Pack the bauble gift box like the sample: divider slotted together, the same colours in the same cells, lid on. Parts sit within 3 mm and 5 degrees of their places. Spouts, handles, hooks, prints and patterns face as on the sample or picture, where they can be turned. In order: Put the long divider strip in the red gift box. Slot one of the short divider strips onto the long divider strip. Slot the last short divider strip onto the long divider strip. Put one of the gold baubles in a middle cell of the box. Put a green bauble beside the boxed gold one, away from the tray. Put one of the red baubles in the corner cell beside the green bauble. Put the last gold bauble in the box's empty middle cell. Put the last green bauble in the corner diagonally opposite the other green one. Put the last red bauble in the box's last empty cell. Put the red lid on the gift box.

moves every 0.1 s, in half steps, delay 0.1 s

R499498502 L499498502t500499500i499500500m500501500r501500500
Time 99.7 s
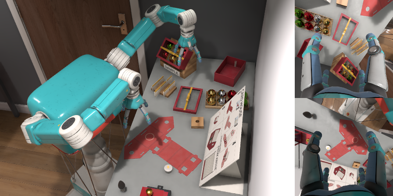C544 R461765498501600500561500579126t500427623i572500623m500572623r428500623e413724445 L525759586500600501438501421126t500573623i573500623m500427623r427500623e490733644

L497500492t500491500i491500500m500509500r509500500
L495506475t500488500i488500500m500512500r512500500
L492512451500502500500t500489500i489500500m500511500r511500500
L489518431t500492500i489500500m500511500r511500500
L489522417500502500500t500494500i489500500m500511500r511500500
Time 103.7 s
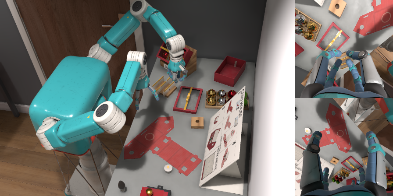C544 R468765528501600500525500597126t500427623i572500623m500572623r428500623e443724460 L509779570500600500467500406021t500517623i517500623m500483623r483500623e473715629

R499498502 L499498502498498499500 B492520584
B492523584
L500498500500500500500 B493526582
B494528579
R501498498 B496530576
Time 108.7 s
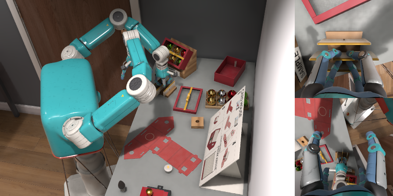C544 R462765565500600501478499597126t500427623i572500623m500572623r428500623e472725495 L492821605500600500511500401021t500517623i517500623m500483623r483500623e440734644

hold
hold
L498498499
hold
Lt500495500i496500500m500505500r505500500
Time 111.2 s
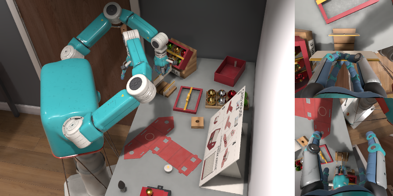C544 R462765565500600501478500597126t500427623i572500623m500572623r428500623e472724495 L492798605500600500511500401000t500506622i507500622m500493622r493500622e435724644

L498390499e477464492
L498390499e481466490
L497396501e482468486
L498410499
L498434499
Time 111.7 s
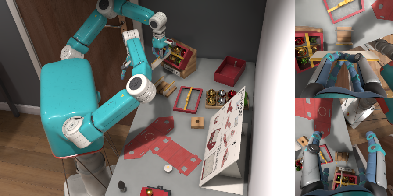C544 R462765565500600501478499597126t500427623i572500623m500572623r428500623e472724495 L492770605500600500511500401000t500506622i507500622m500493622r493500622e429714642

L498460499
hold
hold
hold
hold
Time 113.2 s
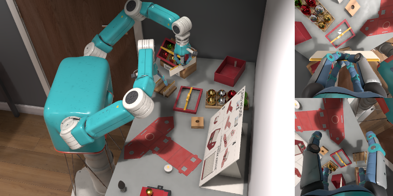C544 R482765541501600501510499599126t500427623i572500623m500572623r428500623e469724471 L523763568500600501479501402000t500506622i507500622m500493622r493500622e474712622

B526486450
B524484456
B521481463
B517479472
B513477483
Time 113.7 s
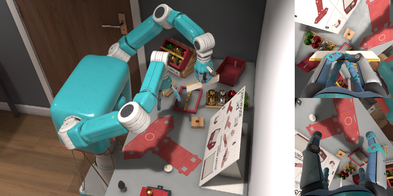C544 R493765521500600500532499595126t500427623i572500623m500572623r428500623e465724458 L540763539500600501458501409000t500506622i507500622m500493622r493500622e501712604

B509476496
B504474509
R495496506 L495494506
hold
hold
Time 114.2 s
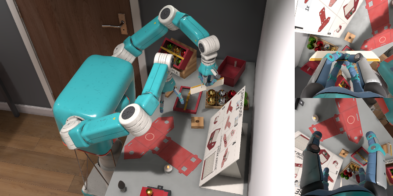C544 R495765520501600500534500594126t500427623i572500623m500572623r428500623e466724455 L542763537500600500456500410000t500506622i507500622m500493622r493500622e507712600

L502500496
hold
hold
hold
hold
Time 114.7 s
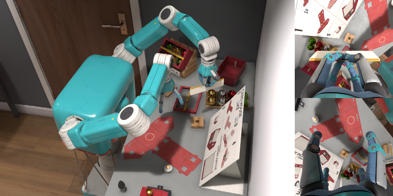C544 R495765519501600500535499594126t500427623i572500623m500572623r428500623e465724454 L542763535500600501455501411000t500506622i507500622m500493622r493500622e508712599

Lt500476481i466500467
B500500500
L502500510500498500500
L507508526
R498498504 L523518551500494500500
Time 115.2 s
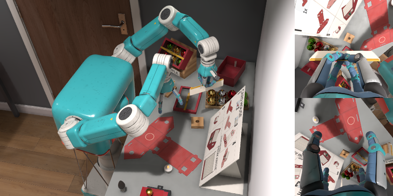C544 R494765518501600500535499594126t500427623i572500623m500572623r428500623e464724454 L542763535500600501455501411000t500506622i507500622m500493622r493500622e508712600

L534530569500490500500
L536532582500488500500
L536534587500488500500
L540536587500488500500e501518555
L543536586500488500500e499518549
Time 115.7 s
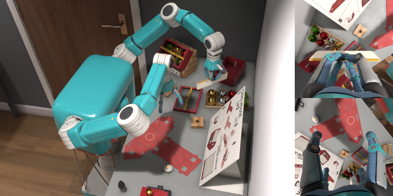C544 R495765519501600500535499594126t500427623i572500623m500572623r428500623e465724454 L552772556500600500464500407000t500506622i507500622m500493622r493500622e510716614

L541536585500490500500e500522547
L540536584500490500500
R498496499 L541536585500488500500
L540536587501488498500
L540536587501488498500
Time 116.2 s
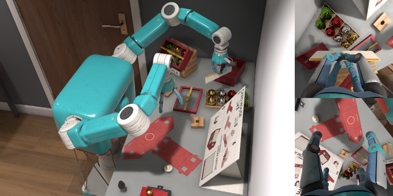C544 R495765519501600500535499594126t500427623i572500623m500572623r428500623e465724454 L565783579500600500475500403000t500506622i507500622m500493622r493500622e510723627

L540534587500488500500
L540534587500490500500e503526520
L540536587501490498500e504522513
L540536587500488500500
L540534587500488500500
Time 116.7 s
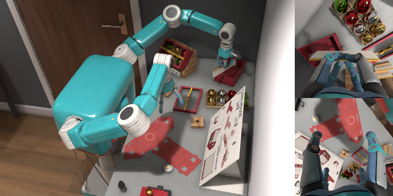C544 R495765518501600500535499594126t500427623i572500623m500572623r428500623e465725454 L577794603500600500485500401000t500506622i507500622m500493622r493500622e511730633

L540534584501488498500
R497498501 L536532578501490498500
L529526565500492500500
L520518549500494500500
L510508528501496498500
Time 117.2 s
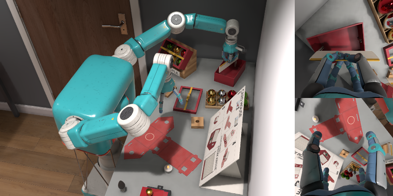C544 R495765519501600500535499594126t500427623i572500623m500572623r428500623e465724454 L587803623500600500495500400000t500506622i507500622m500493622r493500622e515740634

L503500511
hold
hold
hold
hold
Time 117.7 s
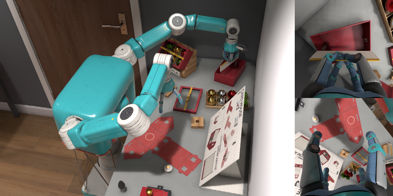C544 R495765519501600500535499594126t500427623i572500623m500572623r428500623e465724454 L588804625500600500496500400000t500506622i507500622m500493622r493500622e516742633

hold
hold
hold
L505498498504500502500
L511502497504502505500
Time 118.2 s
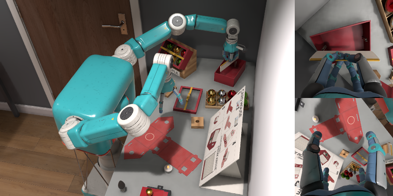C544 R495765519501600500535500594126t500427623i572500623m500572623r428500623e465724454 L588804625500600500496500400000t500506622i507500622m500493622r493500622e516742633

L507510495504502505500
L504516497
L499518502503500499500
L500518500501498498500
L500512500500486500500
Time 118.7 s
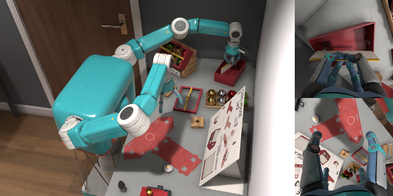C544 R495765519501600500535500594126t500427623i572500623m500572623r428500623e465724454 L590808625498600504495504400000t500506622i507500622m500493622r493500622e519746628

L498506499500474500500
L497502501500468500500
L499502502500470500500t500477482i465501466m500535465r535501465
L499500502500482500500
hold
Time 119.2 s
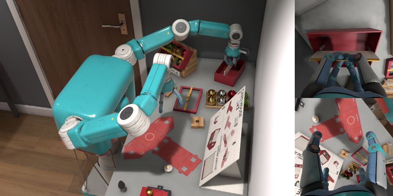C544 R495765519501600500535499594126t500427623i572500623m500572623r428500623e465724454 L590811625497600503518504402000t500506622i507500622m500493622r493500622e519748627

hold
hold
hold
hold
hold
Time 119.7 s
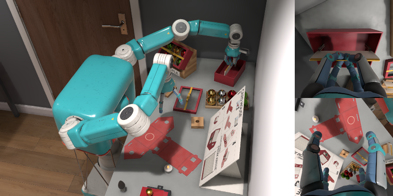C544 R495765519501600500535499594126t500427623i572500623m500572623r428500623e465724454 L590811625497600503519504402000t500506622i507500622m500493622r493500622e519748628

hold
hold
L497500501
L496502500499500497500
L497506501
L499510502
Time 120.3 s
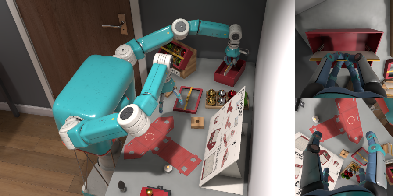C544 R495765519501600500535499594126t500427623i572500623m500572623r428500623e465724454 L590811625498600503519503402000t500506622i507500622m500493622r493500622e519747629

L498520499
L497524501
L497526501
L500526500
L500526500
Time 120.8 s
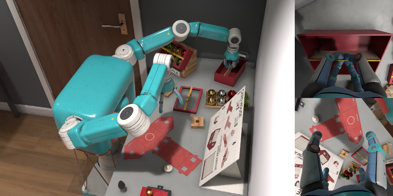C544 R495765519501600500535499594126t500427623i572500623m500572623r428500623e465724454 L590818625498600503519503402000t500506622i507500622m500493622r493500622e519750629

L499524502
L497514501
hold
hold
hold
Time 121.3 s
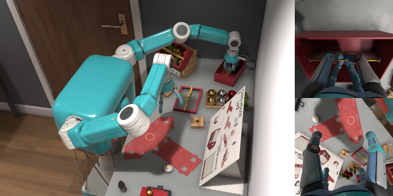C544 R495765519501600500535499594126t500427623i572500623m500572623r428500623e465724454 L590822625498600503519503402000t500506622i507500622m500493622r493500622e520753629

Lt500482488i471501476m500529476r529501476
Lt500493496i489500493m500511493r511500493
Lt500501500i501500500m500499500r499500500
Lt500502500i502500500m500498500r498500500
Lt500503500i503500500m500497500r497500500
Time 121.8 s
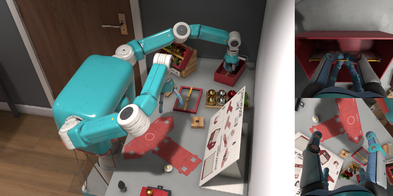C544 R495765519501600500535499594126t500427623i572500623m500572623r428500623e465724454 L590822625498600503519503402003t500508623i509500622m500492623r491500623e520753629

Lt500504500i504500500m500496500r497500500
Lt500508500i508500500m500492500r492500500
Lt500509500i509500500m500490500r491500500
Lt500505501i506500501m500494501
Li502500501r497500501
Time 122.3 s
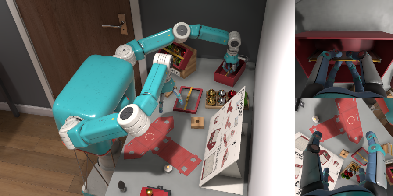C544 R495765519501600500535499594126t500427623i572500623m500572623r428500623e465724454 L590823625498600503519503402020t500517622i516500622m500484623r484500622e520753629

Lm500500501
Lm500501500
Lr501500500
hold
hold
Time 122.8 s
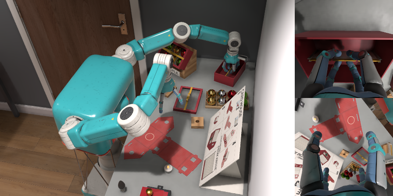C544 R495765519501600500535499594126t500427623i572500623m500572623r428500623e465724454 L590823625498600503519503402022t500518623i517500623m500483623r482500623e520753629

L497492501
L497484501
L499468502
L496452498
L481440485e484448514
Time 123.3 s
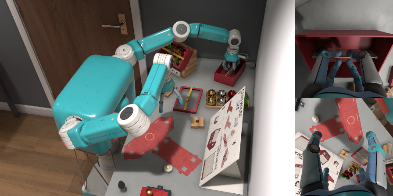C544 R495765519500600500535500594126t500427623i572500623m500572623r428500623e465724454 L590818625498600503519503402022t500518623i517500623m500483623r483500623e519751629

L464438474500496500500
L460454472500482500500
L464480474500468500500
L468494474500462500500
L467494476500462500500
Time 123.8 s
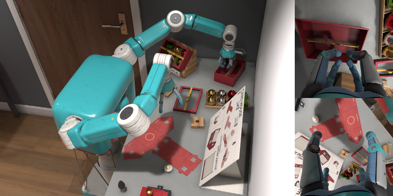C544 R495765519500600500535500594126t500427623i572500623m500572623r428500623e465724454 L581808618498600503535503406022t500518623i517500623m500483623r483500623e514739635

L466494475500462500500
L467496476498462499500
L467496476499460497500e485492519
L467496476501460498500
L467496476500462500500
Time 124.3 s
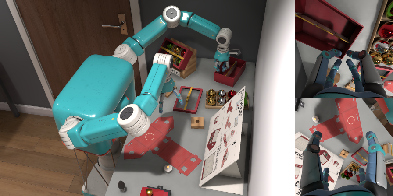C544 R495765519500600500535500594126t500427623i572500623m500572623r428500623e465724454 L573807612498600502566503425022t500518623i517500623m500483623r483500623e509734639

L467496476500462500500
L467498476500462500500
L466498475500462500500e491500513
L466496475500460500500
L467496476500460500500
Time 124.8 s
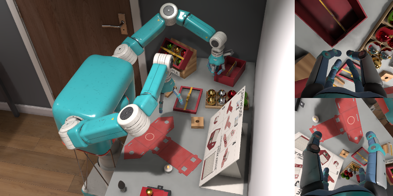C544 R495765519500600500535499594126t500427623i572500623m500572623r428500623e465724454 L564807605498600502588503453022t500518623i517500623m500483623r483500623e506732642

L468496474498462499500
L467498476498462499500
L466496478500462500500
L467496476500460500500
L468496474500462500500
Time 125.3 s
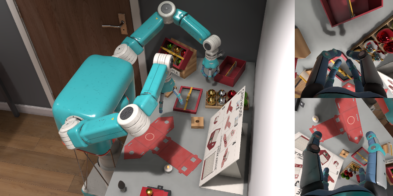C544 R495765519501600500535500594126t500427623i572500623m500572623r428500623e465724454 L555807599498600501599502488022t500518623i517500623m500483623r483500623e504730644

L467498476500462500500e495498504
L466496475500460500500e495498506
L466496475500460500500e496498503
L467496476501462498500e498496499
L467498476500462500500e497490496
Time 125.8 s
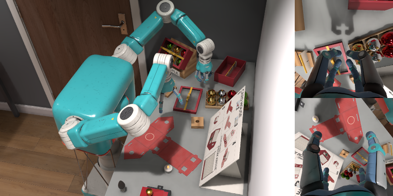C544 R495765519501600500535500594126t500427623i572500623m500572623r428500623e465724454 L546807592498600501597502525022t500518623i517500623m500483623r483500623e503729645

L467496476498462499500
L467496476500462500500
L467496476500462500500
L466498473500460500500
L466498475500462500500
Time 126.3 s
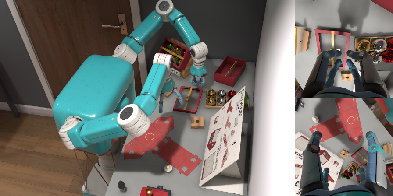C544 R495765519501600500535500594126t500427623i572500623m500572623r428500623e465724454 L537806584499600500580501560022t500518623i517500623m500483623r483500623e502726643

L467496476500462500500
L467496476498460499500
L467496476498460499500
L467498476500462500500e502484483
L467498476500462500500e502482479
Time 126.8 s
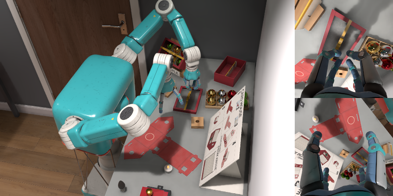C544 R495765519501600500535500594126t500427623i572500623m500572623r428500623e465724454 L529806579500600500556501583022t500518623i517500623m500483623r483500623e502724641

L467496476500462500500
L468496479500466500500
L475496483500474500500
L485496490500482500500
L491498495500490500500
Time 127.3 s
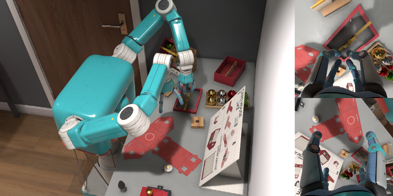C544 R495765519501600500535500594126t500427623i572500623m500572623r428500623e465724454 L521806573500600500529500596022t500518623i517500623m500483623r483500623e503720636

hold
hold
hold
B499500504
B495500516
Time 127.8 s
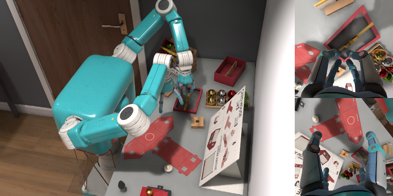C544 R495765519500600500535499594126t500427623i572500623m500572623r428500623e465724454 L521806573500600500526500597022t500518623i517500623m500483623r483500623e503719636

B489500534
B484500550
R495496504 L495496504 B481502560
B479503567
B479504573
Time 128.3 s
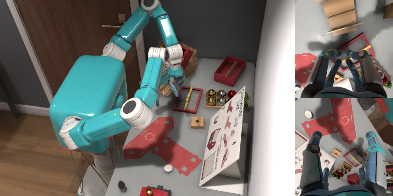C544 R489765531501600500522499598126t500427623i572500623m500572623r428500623e468724462 L507806588500600500513500599022t500518623i517500623m500483623r483500623e485720647

B481506573
B485508566
R502498501 B490509554
B495510534
R501498498
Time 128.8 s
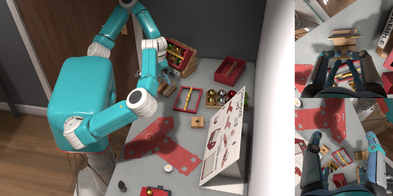C544 R482765546500600500504500600126t500427623i572500623m500572623r428500623e473725475 L490806606500600500495500600022t500518623i517500623m500483623r483500623e455720660

L501496498
R497496496 L499496497
R494496499
hold
hold
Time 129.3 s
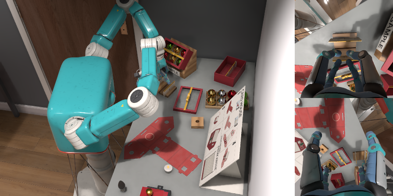C544 R481765547501600501503499600126t500427623i572500623m500572623r428500623e474724477 L488806607500600500494500600022t500518623i517500623m500483623r483500623e451719661

hold
hold
hold
L494508508500498500500 B500500500
L490518515500494500500
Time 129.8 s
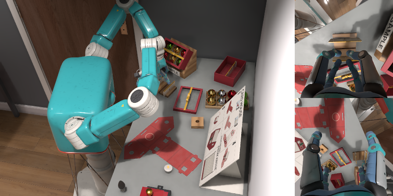C544 R481765547500600501503499600126t500427623i572500623m500572623r428500623e474725477 L488806607500600500493500600022t500518623i517500623m500483623r483500623e451719661

L486520518500492500500
L490518515500494500500
L495512509
R498498499
hold
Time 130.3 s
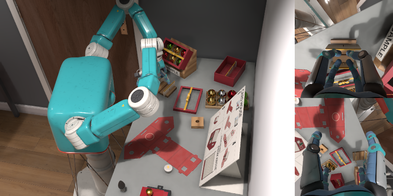C544 R481765548500600500502500600126t500427623i572500623m500572623r428500623e474725477 L486811611500600500488500599022t500518623i517500623m500483623r483500623e450722663

hold
L501498498
hold
hold
hold
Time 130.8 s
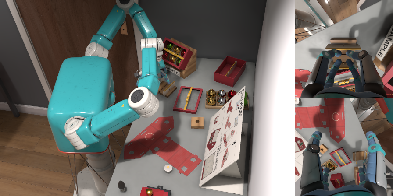C544 R481765547500600501502499600126t500427623i572500623m500572623r428500623e474725477 L486811611500600500488500599022t500518623i517500623m500483623r483500623e450722663

L492510503
L488524505500502500500
L489530503e510528512
L492530503e511526508
L496528503
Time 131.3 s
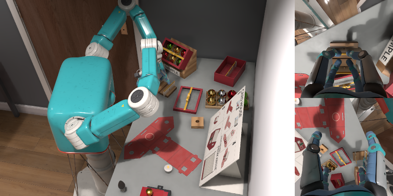C544 R481765547500600500503500600126t500427623i572500623m500572623r428500623e474725477 L484818611500600500490500599022t500518623i517500623m500483623r483500623e452726665

L497522501
R497496501 L497510501
hold
hold
hold
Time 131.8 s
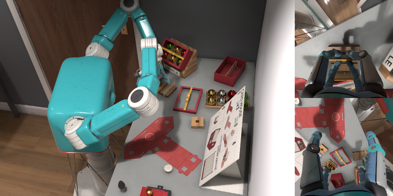C544 R481765547500600500503500600126t500427623i572500623m500572623r428500623e474725477 L484821611500600500490500599022t500518623i517500623m500483623r483500623e454727664

Lt500495500i496500500m500505500r505500500
Lt500494500i495500500m500506500
L498498499i495500500r506500500
Lt500494500i495500500m500506500r506500500
Lt500494500i495500500m500506500r506500500
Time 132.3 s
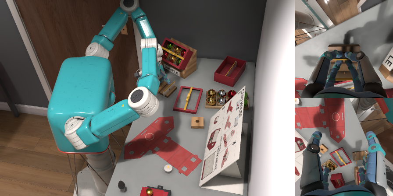C544 R481765547500600501503499600126t500427623i572500623m500572623r428500623e474725477 L484821611500600500490500599011t500512623i513500623m500488624r487500624e453727664

Lt500494500i495500500m500506500r506500500
Lt500499499i494500499m500505499r503500499
Li496500500m500502499r501500499
Lt500487493i485500491m500517490r517500490
Lt500477485i473500479m500530477r530500477
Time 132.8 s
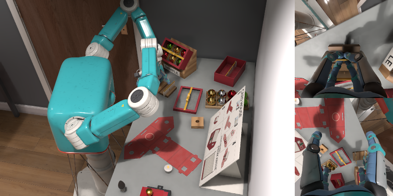C544 R481765547500600500503499600126t500427623i572500623m500572623r428500623e474725477 L484821611500600500490500599005t500510624i509500624m500491625r490500624e454727664

L499496502t500472479i465500467m500537465r537500466
L500488500i467500468m500536466
L498478499i467500469m500535467r535500468
L498468499
L499456502
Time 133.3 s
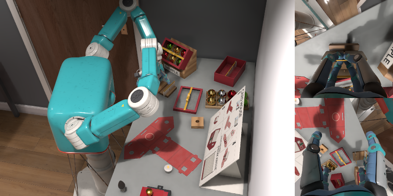C544 R481765547500600500503499600126t500427623i572500623m500572623r428500623e474725477 L484818611500600500490500599000t500506623i507500623m500493623r493500623e453727664

L501436503
L504416505
L511404510
L516402517e464480508
L525404525e470482505
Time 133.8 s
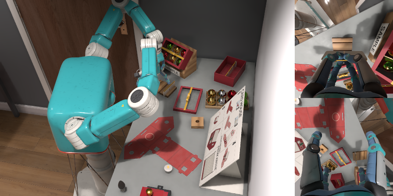C544 R481765547500600501503499600126t500427623i572500623m500572623r428500623e474725477 L486798613500600500490500599000t500506623i507500623m500493623r493500623e444723668

L533410531500502500500e481486501
L540422537500514500500
L546434542500528500500
L554448548500534500500
L559460551501534498500
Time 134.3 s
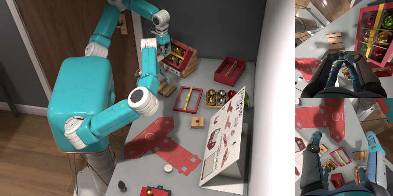C544 R481765547500600501503499600126t500427623i572500623m500572623r428500623e474724477 L497777622500600499504501600000t500506623i507500623m500493623r493500623e440719668

L562468555503536499500
L562472555503536499500
L563474556500536500500
L562476558500534500500
L560476554501534498500
